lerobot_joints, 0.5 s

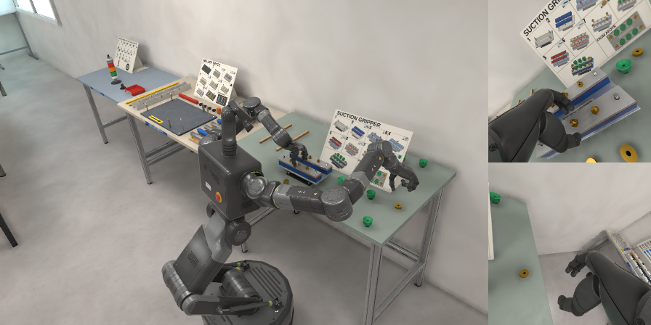R joints 130 68 -111 88 71 -80 55, 539 -497 1037, -1 -1 -100, 80 -59 0, 46, tips 15 16 124, 23 77 125, 6 78 126, -10 40 66, -22 39 60. L joints 109 18 -93 121 67 -100 112, 415 14 952, 1 1 -100, -98 -20 -1, 45, tips 15 -17 124, 24 -77 125, 7 -77 125, -10 -42 56, -22 -41 51. Torso joints 225. Base. Camera -577 -1288 2066, 39 74 -55, 85 -52 -11
{"right_j1.pos": 129.7, "right_j2.pos": 68.3, "right_j3.pos": -110.6, "right_j4.pos": 88.3, "right_j5.pos": 71.1, "right_j6.pos": -79.9, "right_j7.pos": 54.9, "right_grip.pos": 48, "right_thumb_x.pos": 15.0, "right_thumb_y.pos": 16.2, "right_thumb_z.pos": 123.8, "right_index_x.pos": 23.5, "right_index_y.pos": 77.4, "right_index_z.pos": 125.1, "right_middle_x.pos": 6.3, "right_middle_y.pos": 77.5, "right_middle_z.pos": 125.8, "right_ring_x.pos": -9.7, "right_ring_y.pos": 40.3, "right_ring_z.pos": 65.6, "right_little_x.pos": -21.6, "right_little_y.pos": 39.3, "right_little_z.pos": 59.7, "left_j1.pos": 109.0, "left_j2.pos": 18.4, "left_j3.pos": -92.7, "left_j4.pos": 121.2, "left_j5.pos": 66.8, "left_j6.pos": -100.0, "left_j7.pos": 111.8, "left_grip.pos": 47, "left_thumb_x.pos": 14.8, "left_thumb_y.pos": -17.1, "left_thumb_z.pos": 124.3, "left_index_x.pos": 24.4, "left_index_y.pos": -76.7, "left_index_z.pos": 125.3, "left_middle_x.pos": 6.7, "left_middle_y.pos": -77.4, "left_middle_z.pos": 125.2, "left_ring_x.pos": -9.6, "left_ring_y.pos": -41.8, "left_ring_z.pos": 56.0, "left_little_x.pos": -21.8, "left_little_y.pos": -41.4, "left_little_z.pos": 51.1, "t1.pos": 224.9, "forward.pos": 0.0, "left.pos": 0.0, "turn_left.pos": 0.0}

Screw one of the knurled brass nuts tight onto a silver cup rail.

{"right_j1.pos": 121.1, "right_j2.pos": 65.2, "right_j3.pos": -109.7, "right_j4.pos": 98.8, "right_j5.pos": 75.4, "right_j6.pos": -63.4, "right_j7.pos": 44.3, "right_grip.pos": 48, "right_thumb_x.pos": 14.8, "right_thumb_y.pos": 16.1, "right_thumb_z.pos": 123.8, "right_index_x.pos": 23.5, "right_index_y.pos": 77.6, "right_index_z.pos": 125.1, "right_middle_x.pos": 6.2, "right_middle_y.pos": 77.5, "right_middle_z.pos": 125.7, "right_ring_x.pos": -9.7, "right_ring_y.pos": 40.2, "right_ring_z.pos": 65.0, "right_little_x.pos": -21.4, "right_little_y.pos": 39.3, "right_little_z.pos": 59.7, "left_j1.pos": 112.8, "left_j2.pos": 33.5, "left_j3.pos": -89.4, "left_j4.pos": 115.6, "left_j5.pos": 69.5, "left_j6.pos": -93.4, "left_j7.pos": 90.1, "left_grip.pos": 55, "left_thumb_x.pos": 14.8, "left_thumb_y.pos": -13.3, "left_thumb_z.pos": 124.3, "left_index_x.pos": 23.4, "left_index_y.pos": -80.9, "left_index_z.pos": 125.3, "left_middle_x.pos": 6.6, "left_middle_y.pos": -80.6, "left_middle_z.pos": 125.2, "left_ring_x.pos": -10.0, "left_ring_y.pos": -41.1, "left_ring_z.pos": 63.2, "left_little_x.pos": -21.3, "left_little_y.pos": -39.1, "left_little_z.pos": 56.3, "t1.pos": 224.2, "forward.pos": 0.0, "left.pos": 0.0, "turn_left.pos": 0.0}
